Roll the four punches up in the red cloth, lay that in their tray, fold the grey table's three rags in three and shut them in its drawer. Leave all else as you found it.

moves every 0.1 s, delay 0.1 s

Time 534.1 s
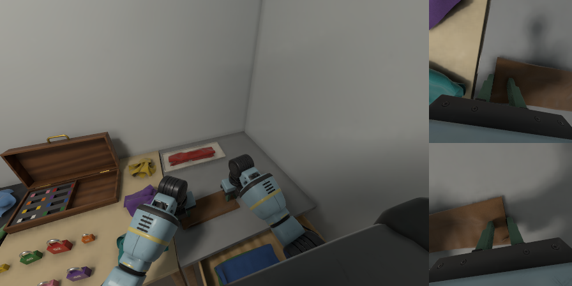C537 R518658356490599506591507541028e561621287 L470659333503599511591493540030e443618256 E483537

R497502499499500501497 L503502501
R497502499 L502503501500500499497
R497503499500500501497 L502503501
R497503499 L501503501500500500497
R497503499500500500497 L502503501
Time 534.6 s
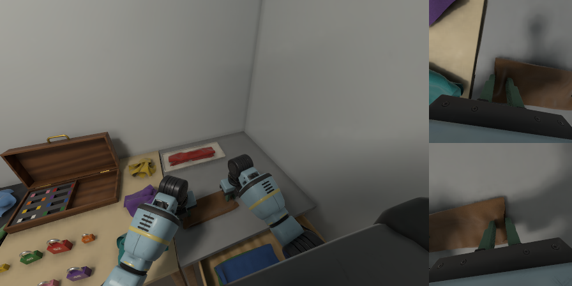C537 R517658356489599505591508541022e560621288 L471659334504599511591492540025e444617256 E483537

R497503499 L502503501500500500497
R498502499500500501497
R498503499 L501504500500500500497
R498503499500500500497
L501504500500500500497
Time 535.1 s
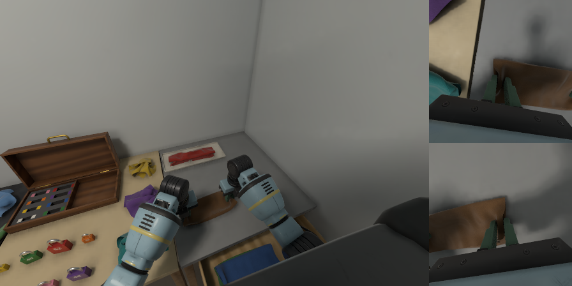C537 R517658355488599505591508541016e560622287 L472659335504599512591491540017e444617256 E483537

R498503499499500500497
L501504500499500500497
R499503499500500500497
R498503499 L501504500499500501497
hold
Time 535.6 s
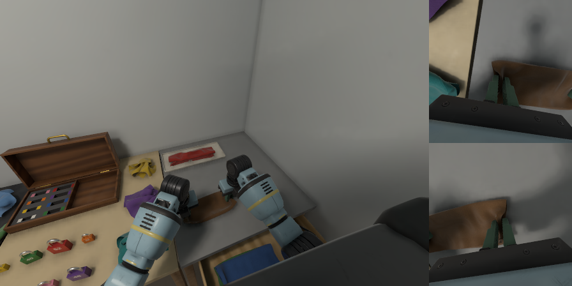C537 R516658355488599505591508541011e559622287 L472659335505599511591491539011e445617257 E483537

L501504500
L501503500500500500500
hold
hold
R499504500499500500497 L500504500500500500497
R499504500499500500497
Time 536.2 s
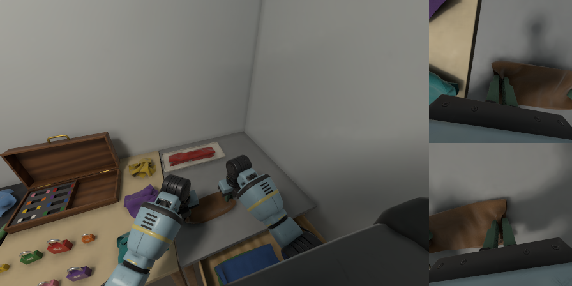C537 R515658355489599505591508541011e559622287 L473659335504599512592492539008e445617257 E483537

R499503500500500500497
hold
R500504500500500500497
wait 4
R500502500 L499503499
R500501499 L500501499
R500498499 L500498499
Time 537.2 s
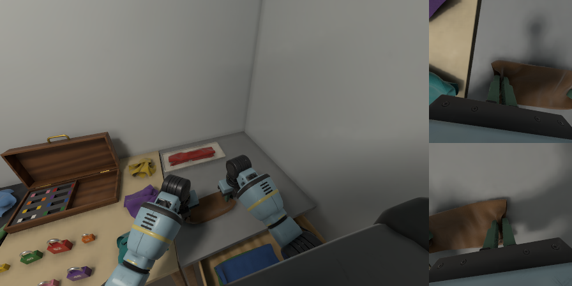C537 R515658355489599505591508542010e559622287 L473659335504599512592491539007e445617257 E483537

R501493499 L500493499499499500500
R501489499 L500489498
R501487499500499500500 L501487498
R501488498499499500500 L502488498
R501488499 L502488499500499500500e496497504
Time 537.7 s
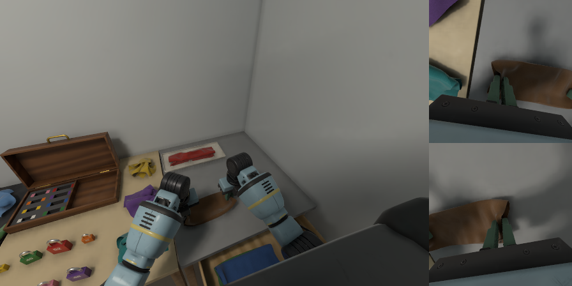C537 R516654354489599505590508542010e560621287 L473655334504599511591492540006e445617257 E483537

R501490499 L501489498e492496505
R501491499 L500491498e493497504
R501494499 L500494499e497498503
R501498499
L500499500
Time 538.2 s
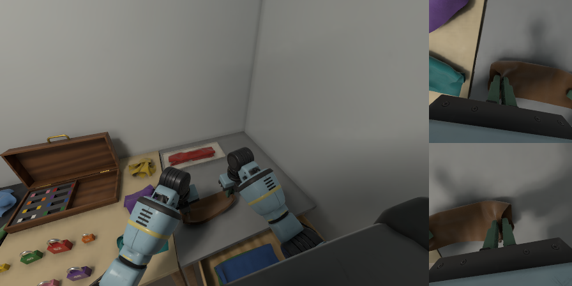C537 R516648354488599504590509542010e559621289 L474649334504599511591492541006e443615259 E483537

R500500500
hold
hold
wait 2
R501501498 L502500498
R503501496 L503500496
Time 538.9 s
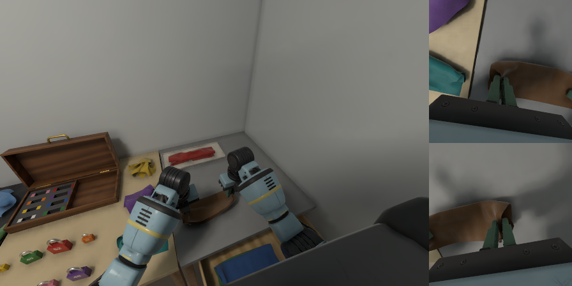C537 R516648353489599504590509542010e559620289 L473649334504599511591492541006e443615259 E483537

R507500491499500499500 L506500492499500500500
R509499486 L509500487
R511499483 L512500483499500500500
R513500481499501500500 L512500482499501500500
R514499480499501499500 L513500482498501500500e499505493
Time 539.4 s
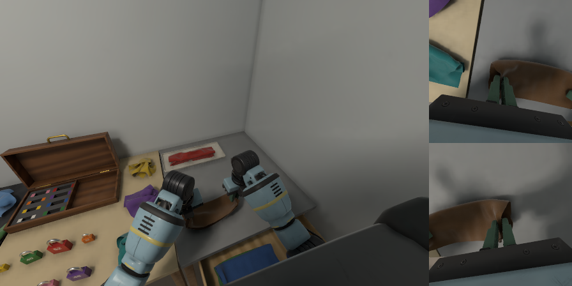C537 R521648347489599504590508542010e563623285 L478649328504599510591492541006e444617256 E483537

R513500480499501499500e518504489 L513500482e494504495
R513500481e525501493 L512500482499501500497e497504494
R513499481499501499500e527499494 L512500482498501499500
R513499481498501499500e526498494 L513500481498501499500
R513500481e524498492 L513499482499501500504e500504494
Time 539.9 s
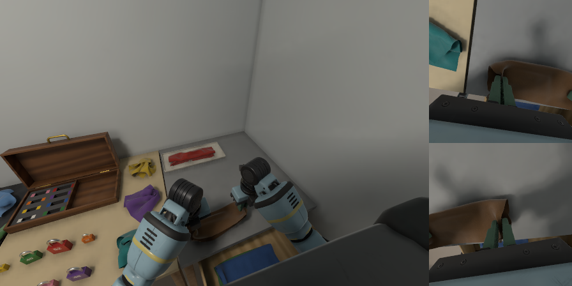C537 R528647336491600502591507540010e573624279 L484648318505600507591493540003e444620252 E483537

R513500481e523498491 L513499482499501500500e495502497
R513500481499501499500e522498490 L512500482e498503496
R514499482e521497490 L512500483498501500500
R515500482499501499500e523495491 L514500483
R515501484e526493493 L515501484499501500500e503502497
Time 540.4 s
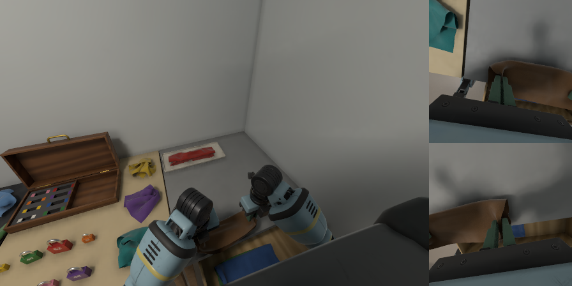C537 R535647327492600501592507539010e586623274 L491648309505600505592494538003e445622249 E483537

R515502485498500499500e527490495 L515502486499501500500e498500500
R515501486e528488496 L514502488498500500500e500500501
R516501486499501499500e529486495 L515501487498500499500e502499501
R517502485e528485495 L516503486498501500500e500499502
R516501486499501499500e528483496 L515502487499501500500e498497505
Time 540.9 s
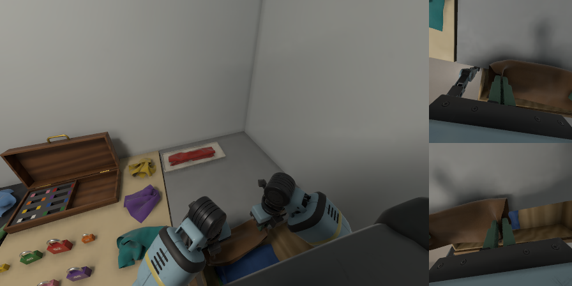C537 R543648318494600499592506538010e601618271 L500649301505600503592494538003e446622248 E483537

R515503487e527482497 L515503487e497497506
R514504488499500499500e526481497 L514504488499500500500e497497506
R513506488e522482497 L512506490e498497506
R512507490e517487494 L510507491499501500500e501499502
R510509491e512492491 L509509491499501500500e504501497
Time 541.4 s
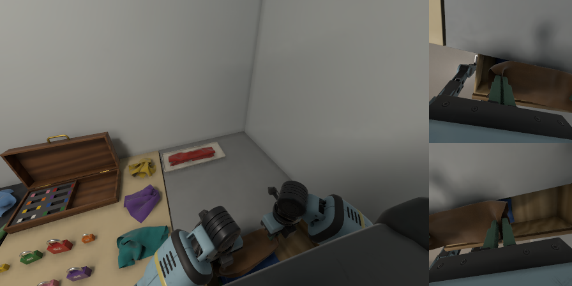C537 R551650312496600498593505537010e615608269 L507651295504600502593495537003e444621251 E483537

R509510492500500499500 L510510491e505502496
R509510492 L509510492500500501500e501499500
R508511492 L508511493e498498504
R506511495 L505511495e498499502
R504513497 L503513496e499502498
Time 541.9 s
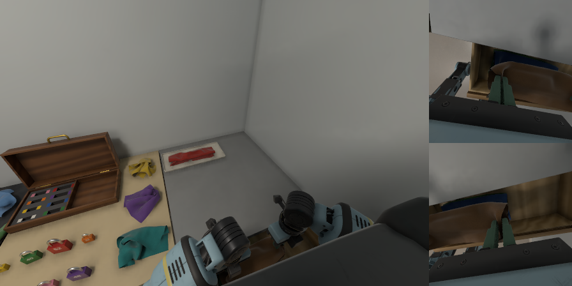C537 R555655308497600498593504537010e620605264 L512656291503600501593496537003e445621251 E483537

R502513498 L502513498
R501513499 L501514499
R500514500 L500514500
R500514500 L499514500
R500514499 L499513500
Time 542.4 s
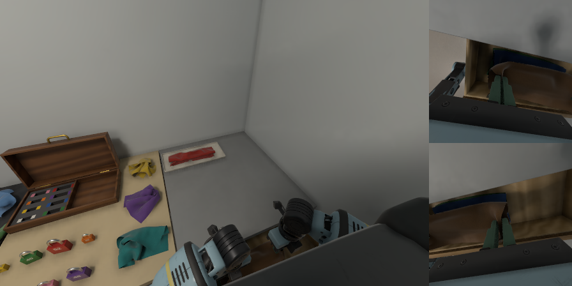C537 R556663307497600498593504537010e620606261 L512663290503600501593496537003e445622249 E483537

R500513500 L500513500
R500512500 L500513500
R499511500 L500511500
R500508500 L500507500
R500504500 L500504500
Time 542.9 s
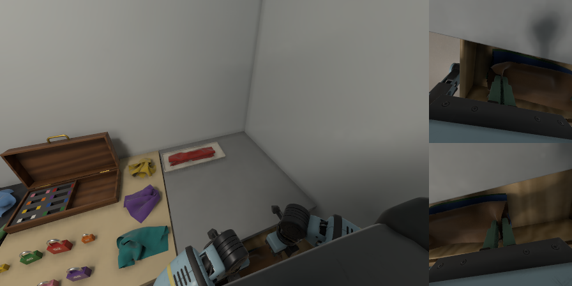C537 R556669307497600498593504537010e618608260 L512670290503600501593496537003e445623248 E483537

hold
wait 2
R500501500 L500501500
R500502501500501500500 L500502500
R500503500 L500503500
R500505500 L499505501
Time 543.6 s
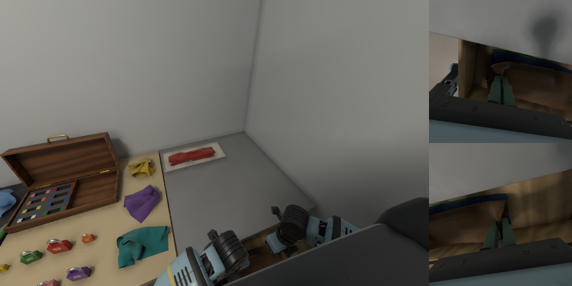C537 R556670307497600498593504537010e618608260 L512671290504600501593496537003e445623247 E483537

R500507500 L499507501
R500507501501501500500 L499508501
R500507501 L499508501500501500500
R500508500500501500500 L498507501
R500507500 L499506501
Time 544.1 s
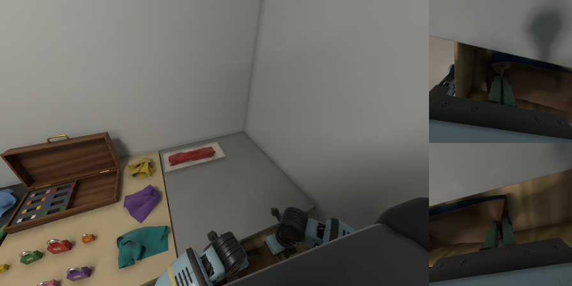C537 R556673307497600499593503536010e617609259 L512675290503600501593496536003e445623247 E483537

R500505500 L499506501
R500504500 L499505500500501501500
hold
R501501501 L500500500500500500500
hold
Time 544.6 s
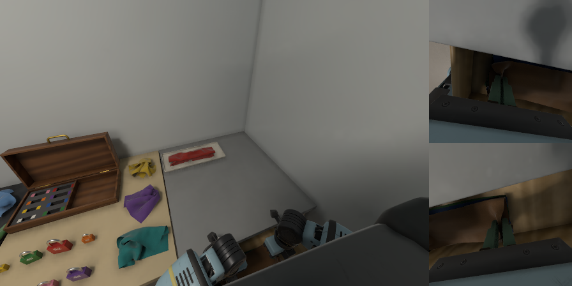C537 R556676307497600499594504535010e616610259 L511677290503600501594497535003e445623247 E483537

hold
hold
R500500500500501499532 L499500500500500500539
R501500500
R503500501500500500500 L497501499
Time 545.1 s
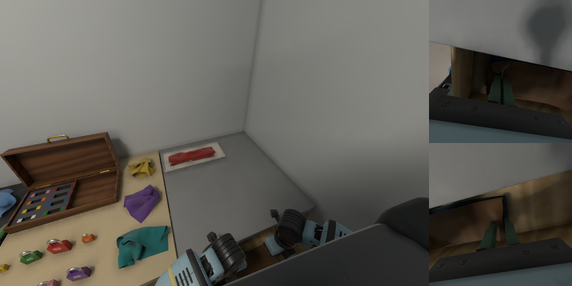C537 R556676307497600499594503534026e616610259 L511677290503600501593497536003e445623247 E483537

R505501502 L495501498
R506501502 L494502497
R506501502 L494501497
R507501502 L493501497
R507501502 L493501497
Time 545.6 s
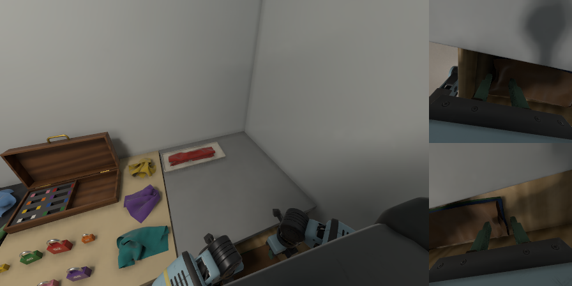C537 R559677308497600499594503535042e618609259 L508678289503600501593497536042e442624245 E483537

R506500502 L494500498
R504499502 L496499499e494499501
R503500501 L497500499
hold
R501500500
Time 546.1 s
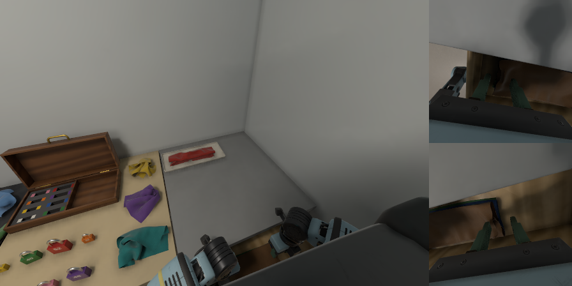C537 R562677309497600499594503535042e619607259 L506678288503600501593497535042e439624245 E483537

hold
hold
hold
R499500500e496505495
Re490513487
Re484518481
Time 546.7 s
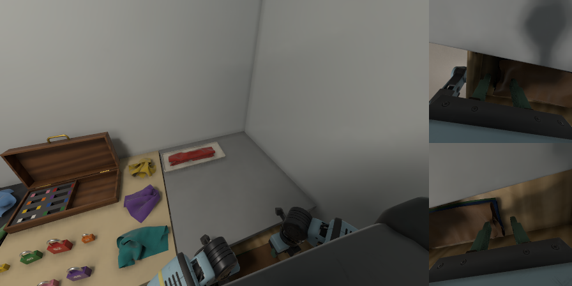C537 R561677309497600499594503535042e619608258 L506678288503600501593497536042e439624245 E483537

Re481520478
Re479519479
Re477518480
R499500501e476517483
R499500500e478514485
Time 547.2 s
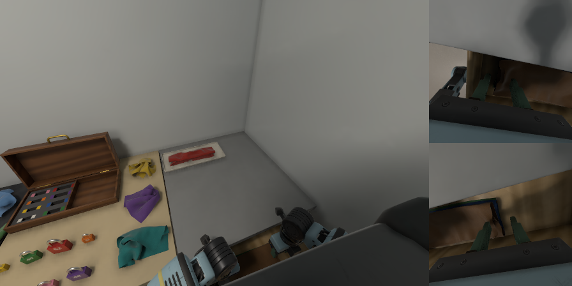C537 R562677310497600499594503535042e608618248 L506678289503600501593497536042e439624245 E483537

Re487508491
hold
hold
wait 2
R500499500501500500500 L500498500
R500498500 L500496500
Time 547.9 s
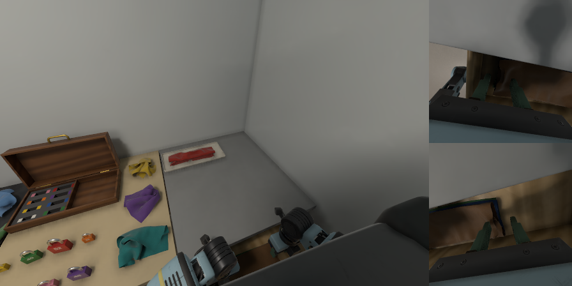C537 R561677310497600499594503534042e602622244 L506678289503600501593497536042e439624245 E483537

R500495500502500501500 L499492500
R499492499503499502500 L499488500
R499491499504499502500 L500485500501501500500
R499490499505500502500 L500484500
R499489499505500502500 L500483500
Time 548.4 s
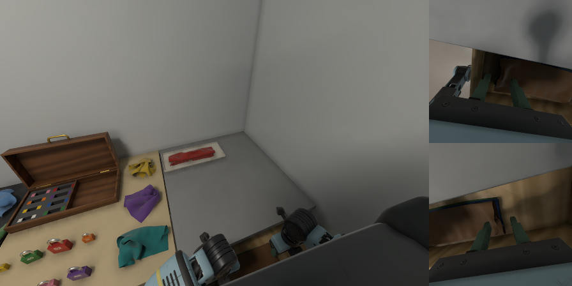C537 R561674309495600503593503536042e604621242 L506673289503600502594497535042e439624246 E483537

R499490499505500502500 L499483500
R498490499506500502500 L498483501
R497491497507500502500 L497482502
R496491495508500503500 L495480503501500501500
R496491494510500503500 L493479504502500501500
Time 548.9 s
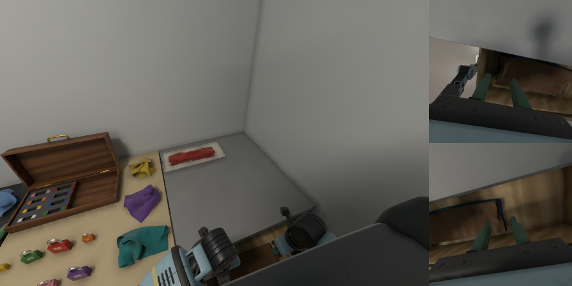C537 R560668309492599514593503536042e606618236 L505664289503600502594496535042e438623247 E483537

R496491493511500503500 L491479505503500501500
R495491492512500504500 L490479505503500501500e492496509
R495492492512500504500 L490479505502500501500e492495511
R495492492511500503500 L490479506502500501500e491492513
R496491494511500503500 L491480506503500501500e489488516
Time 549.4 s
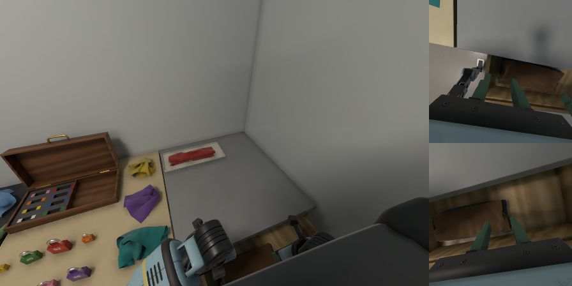C537 R558663304485593534593502536042e608614221 L500652291502600506594496535042e435621251 E483537

R497492494510500503500 L492482505502500501500e488486517
R498495495506500502500 L495488503501500501500e491489514
R498497498503500501500 L497493502e494492510
Le496496505
R500500500501500500500
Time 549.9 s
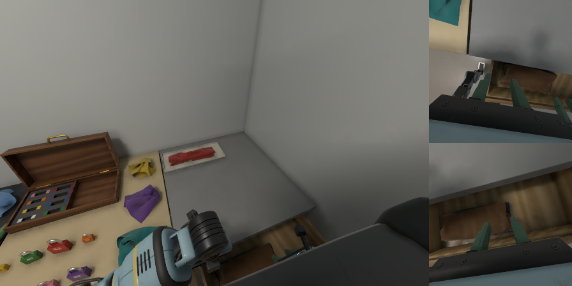C537 R557660302482587546593500537042e607609211 L497644293500600510594497535042e430615258 E483537

hold
hold
R500500499500500500494
R500500497501500501500
R500499492503500501494
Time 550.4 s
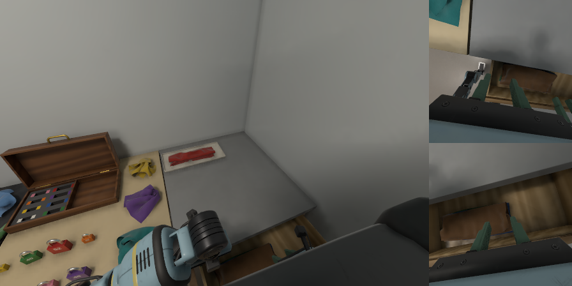C537 R557660301482586547593500537038e607609210 L497644293500600510594497534042e429615258 E483537

R501499487504500502494
R501499485505500502494
R501500483506500502494
R501499483506500503494
R501499483506500503494
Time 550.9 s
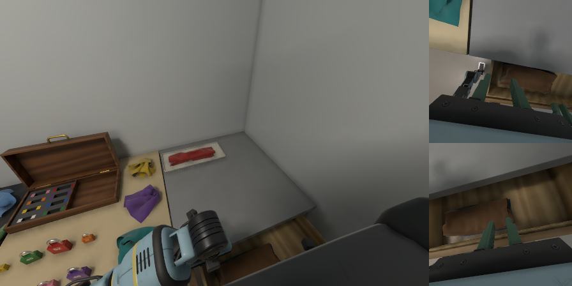C537 R557659295479582553593500537024e607602199 L497644293500600510594497535042e429615258 E483537

R501499483506500502494
R501500482506500502494
R501500483506500503495
R501500483505500502496
R502502485503500501497
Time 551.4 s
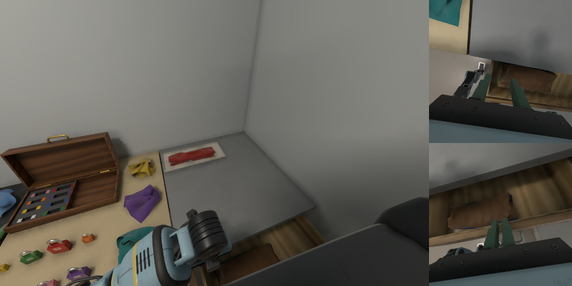C537 R557659286475574562593500537009e604591187 L497644293500600510594497535042e429615259 E483537

R502505486
R503508488499500500497
R504510489497500499500
R504510492496500498500
R503511494496500498500
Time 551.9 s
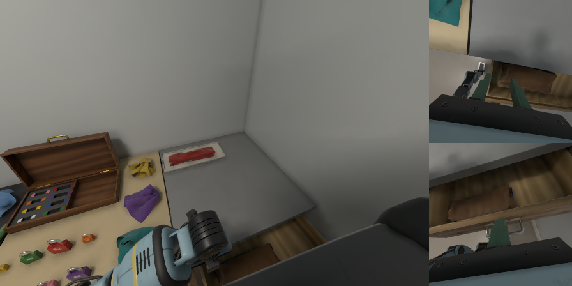C537 R559662278475574563593500537000e602585182 L497644293500600510594497534042e429615258 E483537

R501511497
R500511499
R499511501
R499512501
R499511502
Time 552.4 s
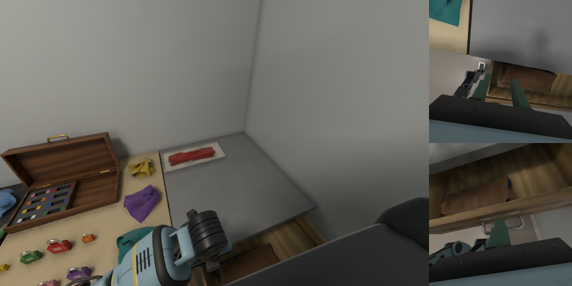C537 R559668277476576560593500537000e602588183 L497644293500600510594497534042e429615258 E483537

R500509501
R500506501
hold
R500501500
hold
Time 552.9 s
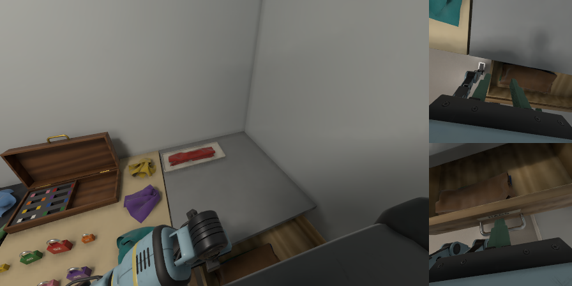C537 R559672277476576560593500537000e601590184 L497644293500600510594497535042e429615258 E483537

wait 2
R500500501
hold
R499500503
R498501504
R498501505
